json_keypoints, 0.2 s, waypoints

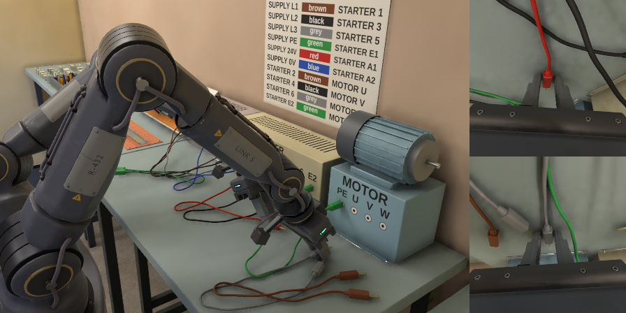R 551 -331 17, 51 -1 -86, 1 100 0, 21. L 542 -188 19, 17 -47 -87, 94 33 0, 21. Base. Camera 6 -831 526, 52 76 -39, 83 -56 0
{"right": {"points": [490.7, -330.5, 120.8, 551.1, -351.8, 17.3, 551.6, -310.8, 17.3]}, "left": {"points": [521.7, -132.6, 123.4, 561.0, -181.6, 19.1, 522.1, -195.2, 18.9]}, "base": [0.0, 0.0, 0.000]}

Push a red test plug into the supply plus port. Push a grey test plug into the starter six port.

{"right": {"points": [487.1, -329.8, 120.3, 547.3, -351.0, 16.6, 547.8, -310.1, 16.6]}, "left": {"points": [521.7, -133.0, 122.6, 561.0, -182.0, 18.3, 522.0, -195.6, 18.1]}, "base": [-0.1, 0.0, 0.000]}
